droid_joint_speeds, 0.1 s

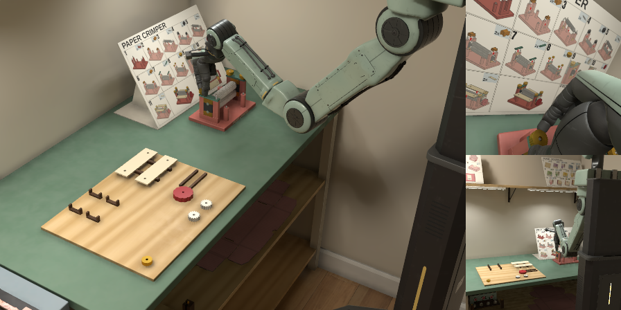R joints 4 32 86 -16 -86 25, 758 -92 126, -1 1 -100, 84 -54 -1, 10, tips 19 36 148, 21 75 150, 9 54 75, -13 51 67. Torso joints 637. Base. Camera -439 1326 1099, 50 -67 -55, -79 -62 3

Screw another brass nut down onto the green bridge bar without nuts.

[-0.25, 0.29, -0.52, -0.81, -0.49, 1.50, 1.00, 0.000, 0.000, 0.000, 0.000, 0.000, 0.000, 0.000, 0.000, 0.000, 0.000, 0.000, 0.000, 0.000, 0.000, 0.000, 0.00]
